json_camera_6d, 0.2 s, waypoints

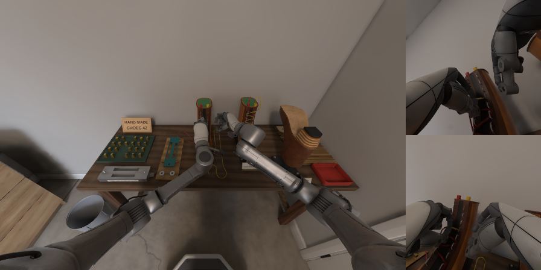R 71 -55 737, -58 24 78, -6 -97 25, 6, tips 17 35 122, 18 67 124, 7 47 80, -11 44 71. L -3 -58 741, -5 -31 95, 15 94 31, 0, tips 19 -45 123, 19 -58 125, 7 -47 71, -11 -45 63. Base. Head 0 42. Camera 618, 0 -74 -67
{"right": {"position": [0.071, -0.055, 0.737], "rotation": [-0.814, -0.103, -0.571, -0.056, -0.966, 0.254], "gripper": 0.006, "thumb": [0.017, 0.035, 0.122], "index": [0.018, 0.067, 0.124], "middle": [0.007, 0.047, 0.080], "ring": [-0.011, 0.044, 0.071]}, "left": {"position": [-0.003, -0.058, 0.741], "rotation": [0.988, -0.155, -0.002, 0.148, 0.938, 0.312], "gripper": 0.000, "thumb": [0.019, -0.045, 0.123], "index": [0.019, -0.058, 0.125], "middle": [0.007, -0.047, 0.071], "ring": [-0.011, -0.045, 0.063]}, "base": [0.000, 0.000, 0.000], "head": [0.000, 0.732]}

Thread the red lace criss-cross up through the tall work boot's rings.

{"right": {"position": [0.068, -0.057, 0.742], "rotation": [-0.810, -0.079, -0.581, -0.049, -0.978, 0.200], "gripper": 0.005, "thumb": [0.017, 0.034, 0.122], "index": [0.018, 0.066, 0.124], "middle": [0.007, 0.047, 0.079], "ring": [-0.011, 0.043, 0.071]}, "left": {"position": [0.002, -0.060, 0.748], "rotation": [0.984, -0.101, -0.144, 0.141, 0.942, 0.304], "gripper": 0.000, "thumb": [0.020, -0.052, 0.120], "index": [0.020, -0.052, 0.122], "middle": [0.007, -0.047, 0.071], "ring": [-0.011, -0.045, 0.063]}, "base": [0.000, 0.000, 0.000], "head": [-0.001, 0.732]}
